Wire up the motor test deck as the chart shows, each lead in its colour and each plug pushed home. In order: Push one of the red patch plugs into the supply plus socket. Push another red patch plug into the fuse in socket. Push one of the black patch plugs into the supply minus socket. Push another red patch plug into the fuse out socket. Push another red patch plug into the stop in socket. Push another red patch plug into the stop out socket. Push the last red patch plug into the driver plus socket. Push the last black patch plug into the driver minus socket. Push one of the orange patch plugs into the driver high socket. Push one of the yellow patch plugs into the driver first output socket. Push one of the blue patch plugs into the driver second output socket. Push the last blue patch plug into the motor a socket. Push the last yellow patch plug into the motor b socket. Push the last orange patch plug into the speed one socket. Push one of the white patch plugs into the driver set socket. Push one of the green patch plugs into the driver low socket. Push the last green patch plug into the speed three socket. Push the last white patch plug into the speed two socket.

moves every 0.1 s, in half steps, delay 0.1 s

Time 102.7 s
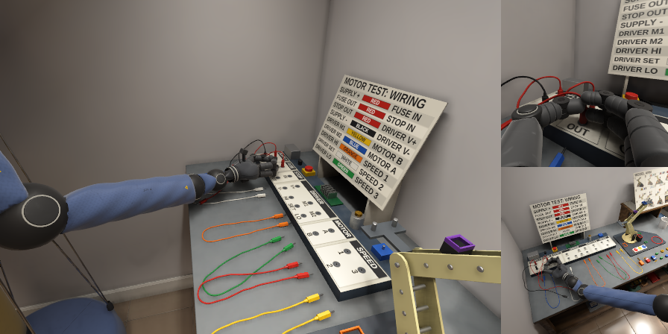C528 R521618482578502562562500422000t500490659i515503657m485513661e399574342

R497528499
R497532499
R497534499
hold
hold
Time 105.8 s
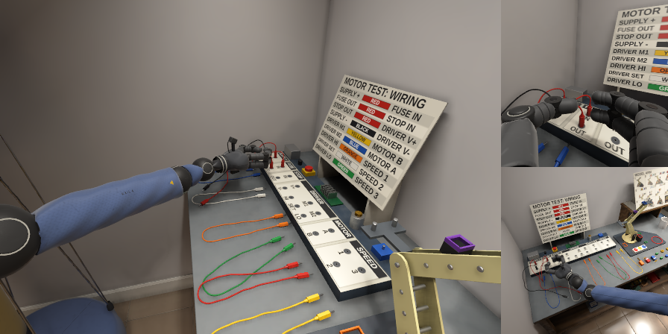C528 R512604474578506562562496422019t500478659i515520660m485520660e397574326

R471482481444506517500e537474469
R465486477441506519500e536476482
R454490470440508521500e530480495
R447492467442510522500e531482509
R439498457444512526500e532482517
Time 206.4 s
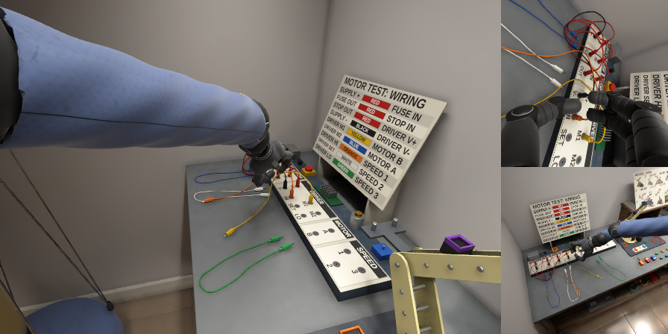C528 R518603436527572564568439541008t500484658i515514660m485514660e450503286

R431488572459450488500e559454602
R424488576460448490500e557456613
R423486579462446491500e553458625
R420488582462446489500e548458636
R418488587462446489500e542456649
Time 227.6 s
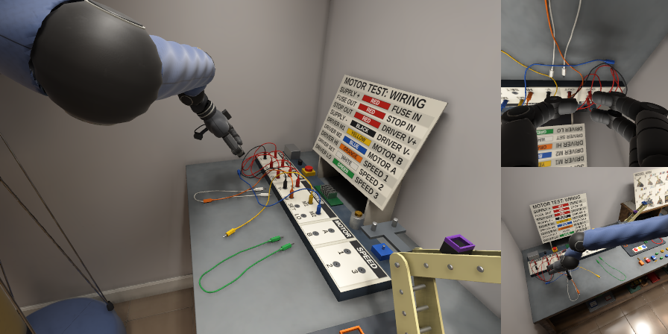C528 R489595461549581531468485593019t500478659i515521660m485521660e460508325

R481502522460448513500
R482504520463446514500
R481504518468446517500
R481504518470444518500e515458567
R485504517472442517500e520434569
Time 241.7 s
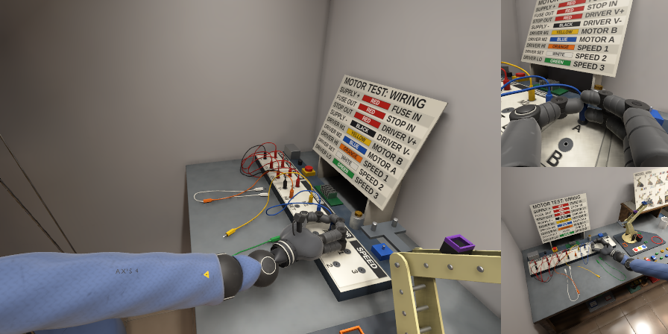C528 R557618389578502562562495422000t500487660i515503661m485511661e409555288

R496524501
R496528501
R496524501
hold
hold
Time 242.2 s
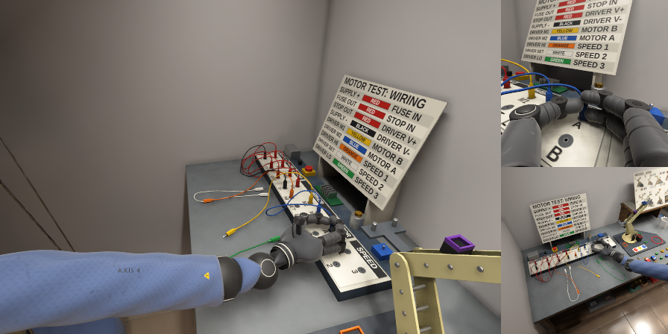C528 R557619389578501562562495422000t500487660i515503661m485512661e410555290

R496512501
R496502501500500500500t500518488
R496498501t500512491i500493494m500489493
Rt500501496i500506498m500499497
R496496501t500494499i500512499m500507499
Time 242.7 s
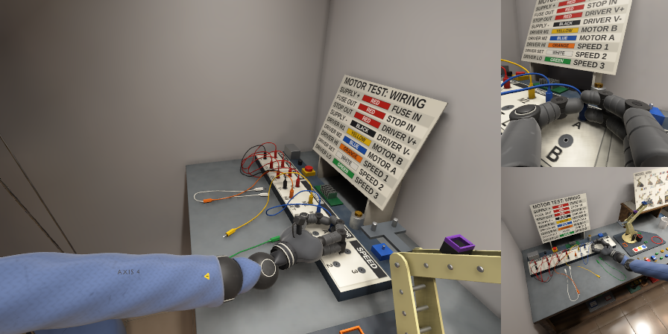C528 R557619389578502563563495422000t500487660i515503661m485512661e409555289

R494492502t500493499i500513499m500508499
R490482495t500492501i500513500m500508500
R483472489t500497500i500506500m500503500
R474462482t500498500i500504500m500502500
R468456478e488478451
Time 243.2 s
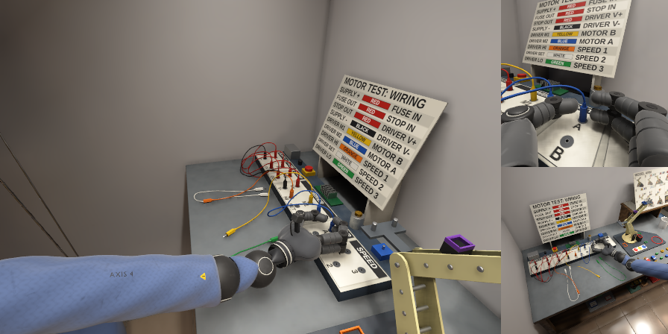C528 R554616388578502562562495422018t500479658i515519659m485520660e408554285

R466452479
R469458480
R480474488
R492488497
hold
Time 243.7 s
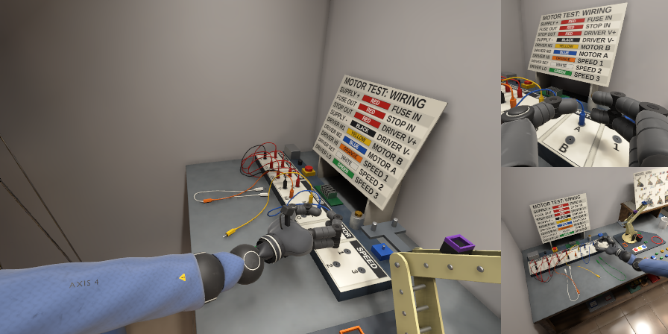C528 R548607383578502562562495422019t500478658i515520659m485520660e404549273

hold
hold
R496496500
hold
R496494500
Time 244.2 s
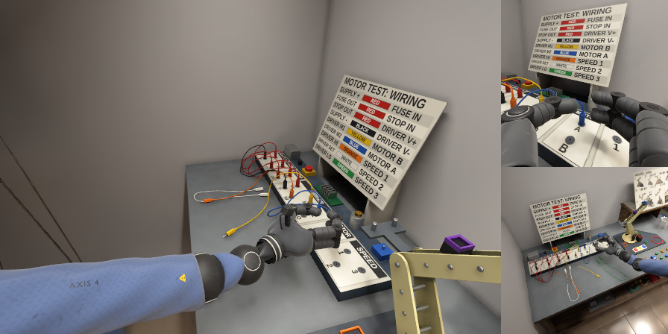C528 R548607383578501562562495422019t500478658i515520659m485520660e404549273

hold
hold
hold
R494486502489500500500
R488476502477500502500
R484474502459502505500
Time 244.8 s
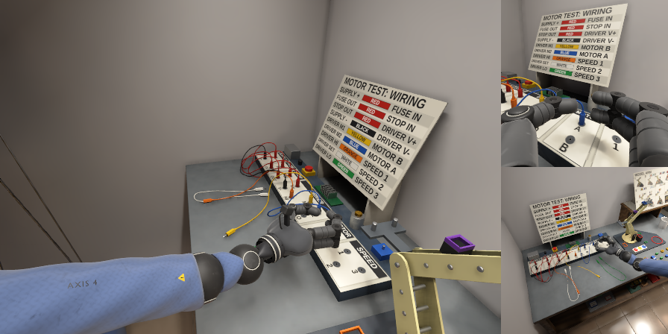C528 R548607383578503562562493422019t500478658i515520659m485520660e404548271

R478480504443504507500e531430447
R474482506435506508500e537428456
R469484508433508511500e538438470
R463488510434510513500
R456488513432512513500
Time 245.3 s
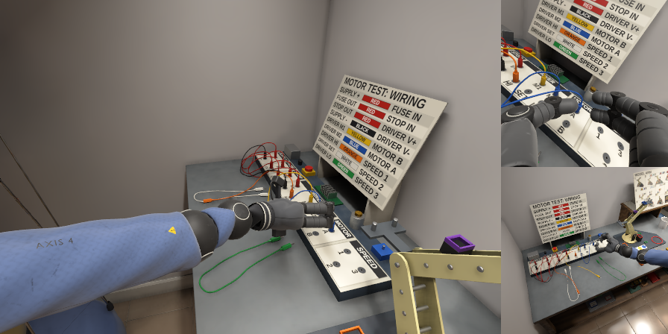C528 R543603383580534550560461430019t500478658i515520660m485520660e411532260

R447492514435516514500
R438494517437520516500e538506543
R427500522441524519500e537524563
R419504525444528522500e525550582
R412510528452530525500e497586598
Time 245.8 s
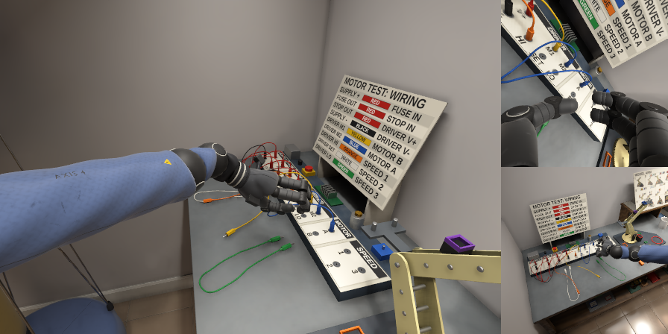C528 R530603385579559515558435451019t500478658i515520660m485520660e419530266

R412510528463530527500e463616611
R411516526473530530500e431636617
R417520523484528532500e411636614
R417528523494528534500e409620610
R424528521503526535500e419594602
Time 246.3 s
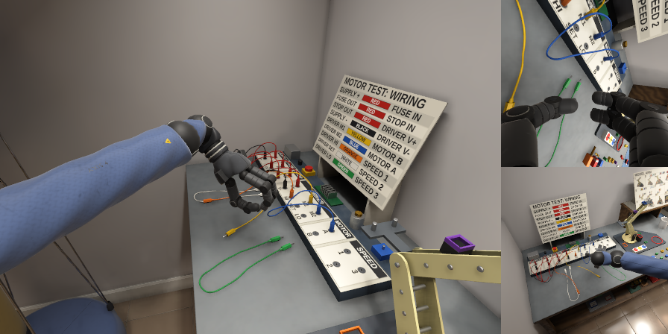C528 R508606389563574476563434460019t500478658i515520660m485520660e408557291

R436528518512522536500e416580599
R443532518520518540500e408576606
R452532514524514540500e410568616
R464528512528510539500e422552620
R471528509531506535500e435540620
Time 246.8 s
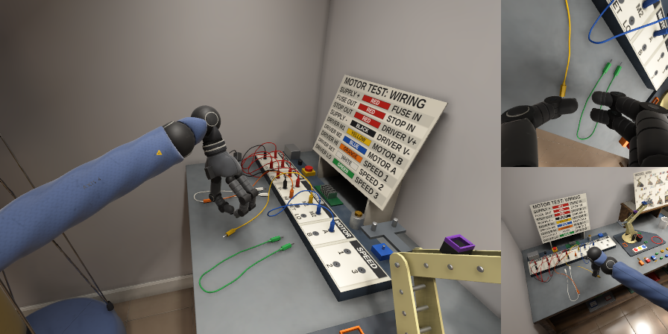C528 R489615393525594477574466442019t500478658i515520660m485520660e383579318

R479528508525504527500e453524600
R484530504518502519500e467516577
R492520501508502510500
hold
hold
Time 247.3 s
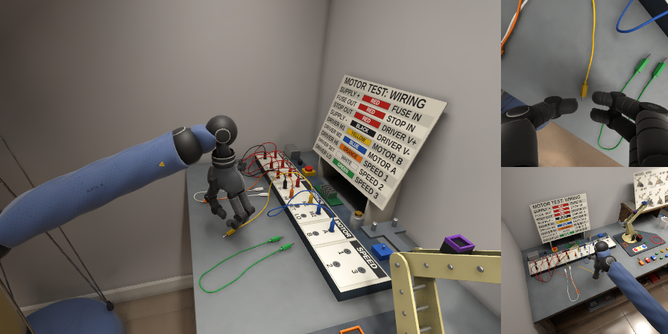C528 R484622394501600497577497436019t500478658i515520660m485520660e370586341

hold
hold
hold
R500498504
hold
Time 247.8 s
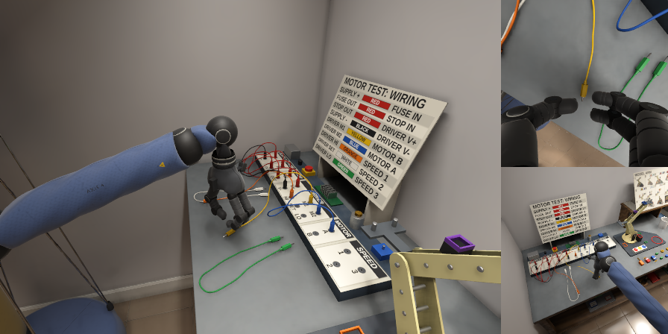C528 R484622394502600496577497436019t500478658i515520660m485520660e370586341

R500498504
hold
R498498501
hold
R501504504500504500500
R506516510500510500500
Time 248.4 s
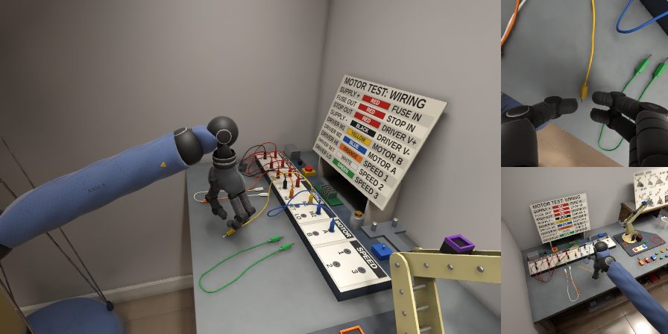C528 R484622395502600496577496436019t500478658i515520660m485520660e371586341

R511528513500514500500
R511536513501516497500
R506538510501512497500
R500534506
R498524501
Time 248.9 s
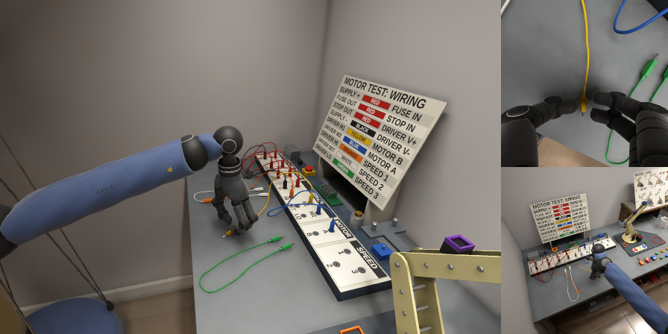C528 R487630397501600497569497428019t500478658i515520660m485520660e372586344

R497520499
R498514501
hold
Rt500500501
Rt500504501i500497500m500496500
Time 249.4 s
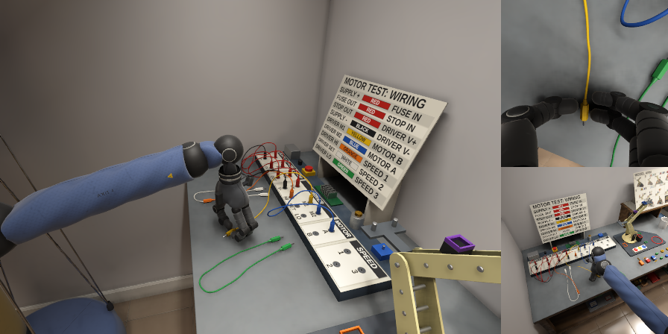C528 R487635397502600497569497428019t500479658i515520660m485520660e370586345

Rt500505501i500496500m500495500
Ri500496501
Rt500503501i500496501m500495500
Rt500502501i500495500m500495500
Rt500502501i500495500m500495500
